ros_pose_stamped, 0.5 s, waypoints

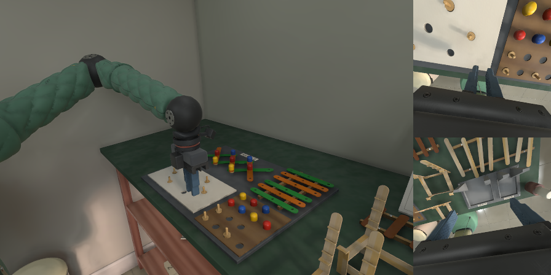R 679 -511 254, 0 0 -100, 0 -100 0, 110. L 577 89 67, 0 1 -100, 0 -100 -1, 17. Base. Camera 309 -446 422, 49 80 -34, 83 -55 -9
right_pose: {position: {x: 0.6788, y: -0.5112, z: 0.2544}, orientation: {x: -1.000, y: 0.000, z: 0.001, w: 0.000}}
right_gripper: {position: 0.1100}
left_pose: {position: {x: 0.5771, y: 0.0888, z: 0.0667}, orientation: {x: -1.000, y: -0.001, z: 0.001, w: 0.003}}
left_gripper: {position: 0.0168}
base: {forward: 0.0000, left: 0.0000, turn_left: 0.000}

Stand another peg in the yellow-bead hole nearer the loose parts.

right_pose: {position: {x: 0.6790, y: -0.5110, z: 0.2544}, orientation: {x: -1.000, y: 0.000, z: 0.001, w: 0.001}}
left_pose: {position: {x: 0.5740, y: 0.0244, z: 0.0516}, orientation: {x: -1.000, y: 0.000, z: 0.000, w: 0.000}}
base: {forward: 0.0000, left: -0.0001, turn_left: 0.000}
